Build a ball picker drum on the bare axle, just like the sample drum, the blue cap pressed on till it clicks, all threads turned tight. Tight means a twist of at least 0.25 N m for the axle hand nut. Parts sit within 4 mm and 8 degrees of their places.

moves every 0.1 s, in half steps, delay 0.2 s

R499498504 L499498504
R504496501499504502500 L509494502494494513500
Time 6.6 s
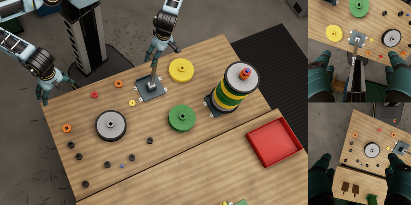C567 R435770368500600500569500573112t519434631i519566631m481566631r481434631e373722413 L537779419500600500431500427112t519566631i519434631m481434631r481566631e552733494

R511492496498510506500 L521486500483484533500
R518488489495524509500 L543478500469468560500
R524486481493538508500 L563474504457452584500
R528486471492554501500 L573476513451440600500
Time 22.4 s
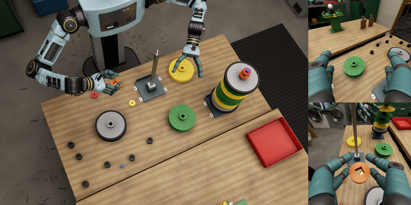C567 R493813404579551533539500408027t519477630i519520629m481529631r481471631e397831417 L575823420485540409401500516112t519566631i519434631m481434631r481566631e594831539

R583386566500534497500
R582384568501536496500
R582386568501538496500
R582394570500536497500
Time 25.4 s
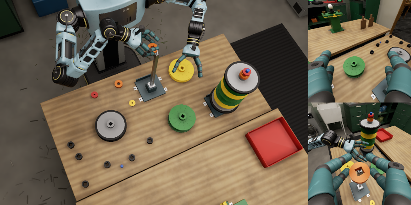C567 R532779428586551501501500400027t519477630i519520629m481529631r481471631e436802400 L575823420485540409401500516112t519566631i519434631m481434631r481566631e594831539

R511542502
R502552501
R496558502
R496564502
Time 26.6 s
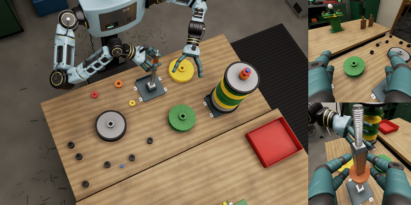C567 R536819428586550500500500400027t519477630i519520629m481529631r481471631e424826405 L575823420485540409401500516112t519566631i519434631m481434631r481566631e594831539

R496650502
R496650502
R496648502e465548541
R497644503
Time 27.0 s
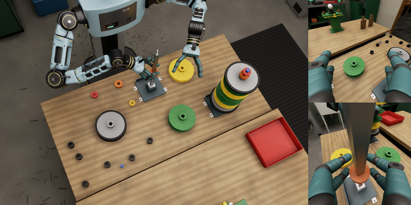C567 R536843428586551501500501400027t519477630i519520629m481529631r481471631e417836412 L575823420485540409401500516112t519566631i519434631m481434631r481566631e594831539

R496638502
R496616502
R496590502m500491498r500509498
R497556503t500496500i500504500m500495498r500505498
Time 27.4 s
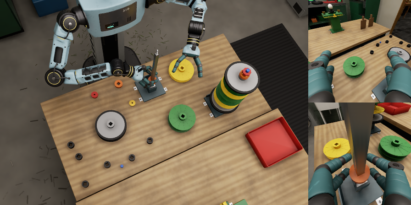C567 R536865428586551501500500400027t519477630i519520629m481529631r481471631e413843418 L575823420485540409401500516112t519566631i519434631m481434631r481566631e594831539

R499530502t500490501i500512502m500503500r500497500
Rt500487501i500517502m500508500r500492500
R494498500t500489501i500514501m500509500r500492500
R476488500t500494500r500493500
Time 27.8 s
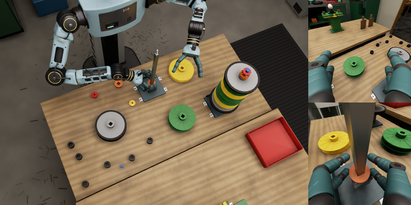C567 R536873428586551501500500400044t519468631i519529631m481531631r481468631e412845421 L575823420485540409401500516112t519566631i519434631m481434631r481566631e594831539

R453478499t500501500i500501500m500501500r500499500
R432472497m500498500r500502500
R420468492t500502500e424446493
R426470473500498500500
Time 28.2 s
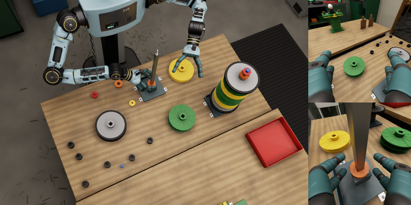C567 R530870428586551500500500400054t519465631i519535631m481536631r481464631e407843421 L575823420485540409401500516112t519566631i519434631m481434631r481566631e594831539

R440474451500496500500
R452478421500494500500
R460480397500494500500
R460478378500494500500
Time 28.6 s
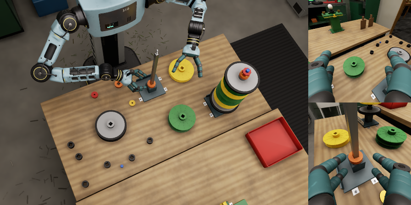C567 R520866422586551502502501400053t519465631i519535631m481535631r481465631e396832418 L575823420485540409401500516112t519566631i519434631m481434631r481566631e594831539

R460476368498494499500
R459476367498492499500
R453478370498490499500
R447482375501488498500
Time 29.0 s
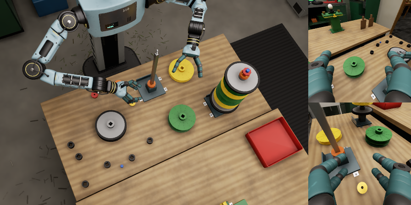C567 R513863402586551505506500400053t519465631i519535631m481535631r481465631e393821415 L575823420485540409401500516112t519566631i519434631m481434631r481566631e594831539

R436486381500484497500
R422494391500480497500
R410500402500474497500
R396510418500470497500
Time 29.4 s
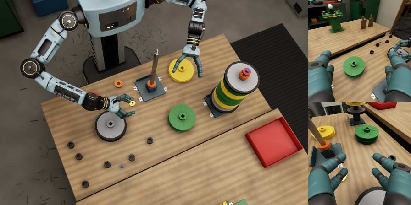C567 R503861382585551512514500401053t519465631i519535631m481535631r481465631e392821415 L575823420485540409401500516112t519566631i519434631m481434631r481566631e594831539

R387518435501466498500
R389526452500466500500
R398530462500468500500
R424532474499474502500
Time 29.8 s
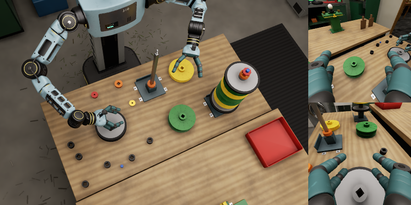C567 R486863370583550527531500405053t519465631i519535631m481535631r481465631e394822415 L575823420485540409401500516112t519566631i519434631m481434631r481566631e594831539

R451532487500482500500
R477524496
hold
hold
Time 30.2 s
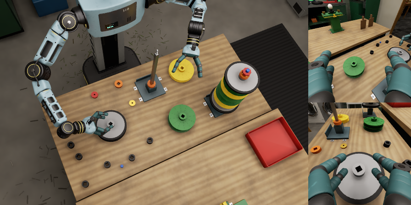C567 R476868367579549536541500409053t519465631i519535631m481535631r481465631e398824413 L575823420485540409401500516112t519566631i519434631m481434631r481566631e594831539

hold
hold
R512512508499500502500
R525524514
R534536519
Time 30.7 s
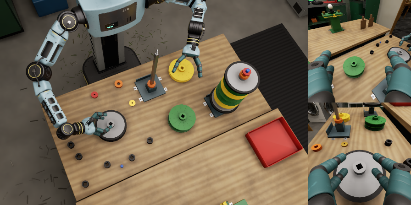C567 R476869367579550536542500409053t519465631i519535631m481535631r481465631e398825413 L575823420485540409401500516112t519566631i519434631m481434631r481566631e594831539

R533540520e518512494
R524540515e518512494
R515536510t500506500i500494500m500494500r500506500
R506528505t500512500i500488500m500488500r500512500
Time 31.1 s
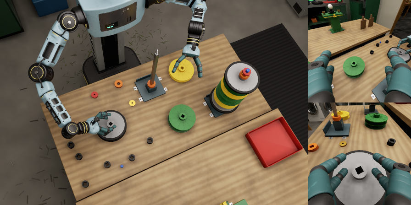C567 R481875369579550536542500409053t519465631i519535631m481535631r481465631e401827413 L575823420485540409401500516112t519566631i519434631m481434631r481566631e594831539

Rt500512500i500488500m500488500r500512500
hold
Rt500502499i500496499m500495499r500505499
R500498503t500503498i500493497m500491497r500510497
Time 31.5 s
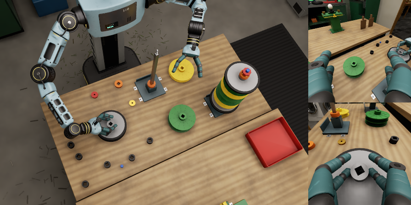C567 R482879370579550536542500409030t519477631i519524631m481526632r481474632e402828413 L575823420485540409401500516112t519566631i519434631m481434631r481566631e594831539

R500494503
R500478503m500491497
R502456504
R509424511
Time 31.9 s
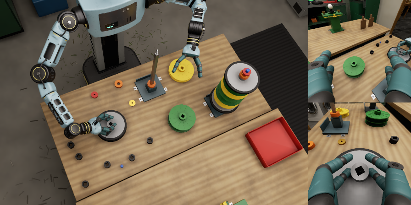C567 R482878370578550536542500409021t519480629i519518629m481526631r481474631e401828413 L575823420485540409401500516112t519566631i519434631m481434631r481566631e594831539

R519398521
R531380535500500500500
R539374547
R545372552500502500500
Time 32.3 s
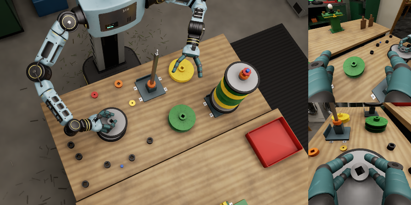C567 R485865372579550536542500409021t519480629i519517628m481526631r481474631e397823413 L575823420485540409401500516112t519566631i519434631m481434631r481566631e594831539

R547372553e481458497
R548370555501504498500
R548370555501504498500
R548370555501506498500
